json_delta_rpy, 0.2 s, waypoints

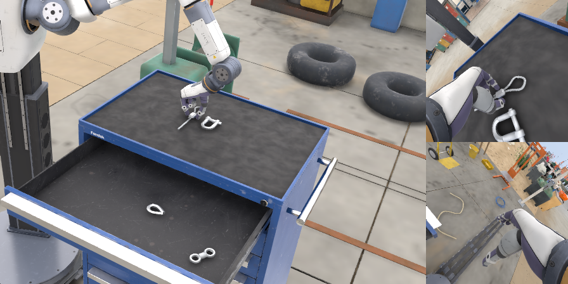R 450 37 1198, 0 0 -100, 100 0 0, 96, tips 15 -12 123, 21 106 124, 4 106 125, -13 107 122, -28 104 102. L -9 625 977, 0 0 -100, 35 94 0, 13, tips 15 -27 124, 15 -66 125, 7 -45 63, -10 -42 56, -22 -42 51. Base. Camera 1444 745 1835, -84 -2 -55, -10 99 12

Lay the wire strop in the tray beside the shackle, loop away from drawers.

{"right": {"position": {"x": -0.1, "y": 0.5, "z": 0.0}}, "left": {"position": {"x": 5.7, "y": -0.2, "z": 15.2}, "rotation": {"roll": -0.1, "pitch": 0.0, "yaw": 0.2}, "grip": 0.19, "thumb": {"thumb_x": 0.1, "thumb_y": 2.5, "thumb_z": -0.2}, "index": {"index_x": 0.2, "index_y": -3.3, "index_z": -0.1}, "middle": {"middle_x": 0.0, "middle_y": 0.2, "middle_z": 0.6}, "ring": {"ring_x": -0.1, "ring_y": -0.2, "ring_z": 0.0}, "little": {"little_x": 0.3, "little_y": 0.0, "little_z": -0.1}}, "base": {"forward": 0.0, "left": -0.1, "turn_left": 0.0}}
